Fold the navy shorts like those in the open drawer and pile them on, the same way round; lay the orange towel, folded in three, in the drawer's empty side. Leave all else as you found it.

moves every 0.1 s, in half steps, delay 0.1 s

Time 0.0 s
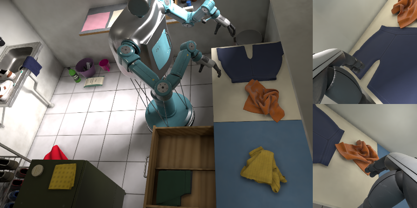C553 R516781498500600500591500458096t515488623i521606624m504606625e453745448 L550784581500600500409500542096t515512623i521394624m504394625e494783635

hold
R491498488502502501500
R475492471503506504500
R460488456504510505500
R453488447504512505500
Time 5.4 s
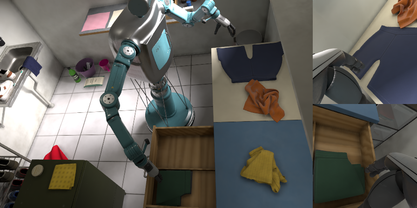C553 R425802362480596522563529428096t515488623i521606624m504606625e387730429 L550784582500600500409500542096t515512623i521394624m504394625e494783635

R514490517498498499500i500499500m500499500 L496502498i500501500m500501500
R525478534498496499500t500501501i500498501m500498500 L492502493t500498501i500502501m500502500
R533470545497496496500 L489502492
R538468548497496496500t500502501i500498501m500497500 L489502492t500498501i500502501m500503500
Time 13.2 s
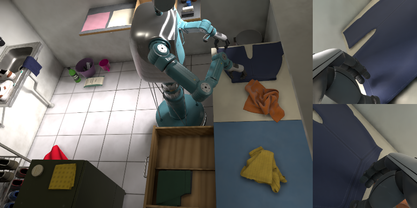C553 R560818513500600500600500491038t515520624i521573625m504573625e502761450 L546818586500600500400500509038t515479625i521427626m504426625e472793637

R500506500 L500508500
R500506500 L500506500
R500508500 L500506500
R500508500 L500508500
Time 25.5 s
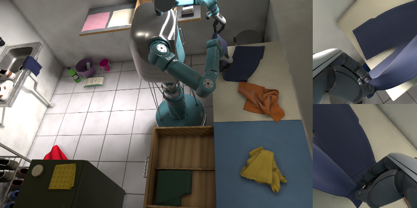C553 R539802523473596502596527491001t517540623i522555625m505556625e507757454 L539785594466594503407465509000t517457623i521443625m504446624e511757659

hold
R500500500
hold
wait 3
R505500498 L511498497501500503500e510488499
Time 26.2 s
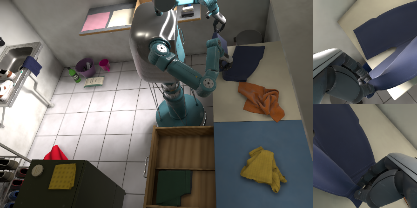C553 R539802523473596502596527491001t517540623i522555625m505556625e507757454 L539785594466594503407466509000t517457623i521443625m504446624e511756660

R510500499501502503500 L523496495501502503500e518476496
R513500498501504503500 L532496492501504503500e520470497
R512502495501506503500 L533496493501504503500e521470495
R512502495501504503500 L533496493499504502500
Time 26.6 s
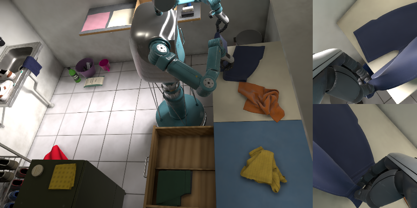C553 R542802522472596503595528489001t517540623i522555625m505556625e507757454 L545784593464593505408463511000t517457623i521443625m504446624e515751659

R514504496500504504500 L534496491499504502500
R513502498500504504500 L537496490499504502500
R514502496501504503500 L537498490502504501500
R514504496501506503500i497474486 L537500490502506501500
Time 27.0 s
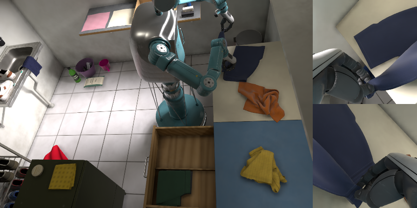C553 R544803521469595505594531486001t517540623i522555625m505556625e508757455 L553783591462592506409462513000t517457623i521443625m504446624e519750655

R515504497500506504500 L540500490
R515504497502504505500 L541500488499504502500m501510495
R515506494503504504500 L540500490499506502500
R515506494501504503500e504494500 L542502489
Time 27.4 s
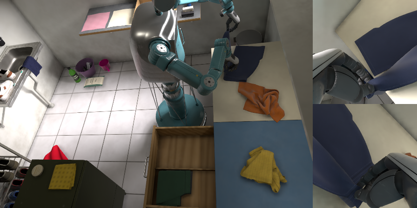C553 R547804521466594507592534483001t516540623i522555625m505556625e509757456 L561783588461592507410460517000t517457623i521443625m504446624e523749650

R516506495500504504500 L543506487499504497500
R516508495502504505500 L545512488
R517510493502504505500 L545516488500504496500
R517512493502504505500 L545520488
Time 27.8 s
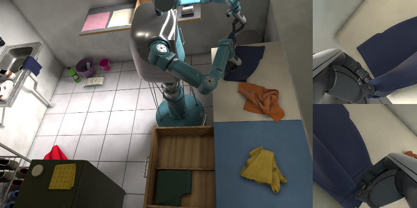C553 R551806519463593508590538480001t516540623i522555625m505556625e510756456 L571785586463592508410462520000t517457623i521443625m504446624e526749645

R516512495 L545524488499504497500
R515512494500504504500 L545526488499504497500
R515512494502504505500 L543526487500504496500
R516512495502504505500 L541526488498502495500
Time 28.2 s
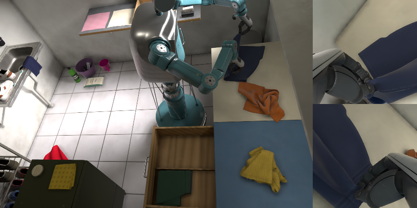C553 R554808518460591510588541478001t516540623i522555625m505556625e510756458 L580791583464593509410463522000t517457623i521443625m504446624e529750639

R515512494t505538478 L538528489498502495500
R514512496501502503500 L535528490499504497500
R514512496501504503500 L535528490
R512512495 L533528489
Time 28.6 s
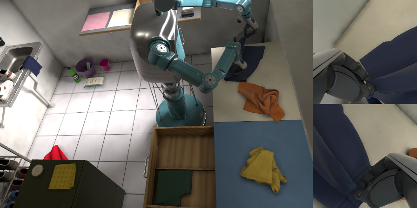C553 R557811517458590512587544476001t516540623i522555625m505556625e511757459 L588797581466593509410465524000t517457623i521443625m504446624e530751632

R511512497 L533530490
R511512497 L530532491501502498500
R511512497500502500500 L527534492
R509512496 L524532493
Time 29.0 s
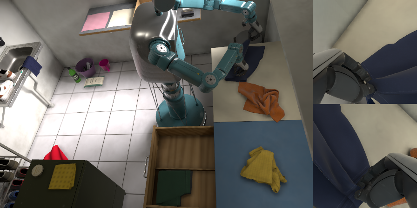C553 R559813517458590512586544475001t516540623i522555625m505556625e511758460 L595804579466594510410465525000t517457623i521443625m504446624e532751625

R509512496500502500500 L524532493498502499500
R508510498 L522530494
R508510498 L519528494
R506508497 L516526495
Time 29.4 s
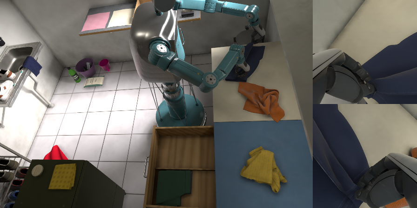C553 R561816516458590512586544475001t516540623i522555625m505556625e511758461 L599810577466594510410465526000t517457623i521443625m504446624e533751618

R506508497500502500500 L515524494
R505508498 L514522496
R505508498 L513520498
R504508497 L510518499
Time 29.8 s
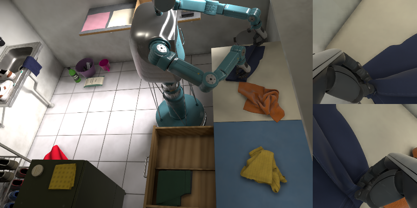C553 R562817516458590513586544474001t516540623i522555625m505556625e511759462 L602815577466594509410465526000t517457623i521443625m504446624e533751611

R504508497 L508518498501502498500
R503506499 L508518498
R503506499 L505516498
hold
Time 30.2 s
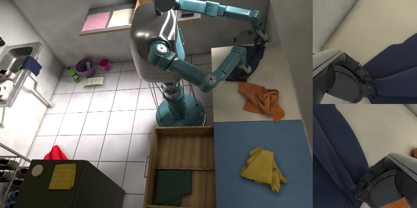C553 R563819515458590513586544474001t516540623i522555625m505556625e511759462 L604819576467594510410465527000t517457623i521443625m504446624e533750607

hold
hold
hold
R500500500499500497500
R500500500499500493500t503529486i498480491m500490496 L500500500499500497500t502474487i498521491m500507497
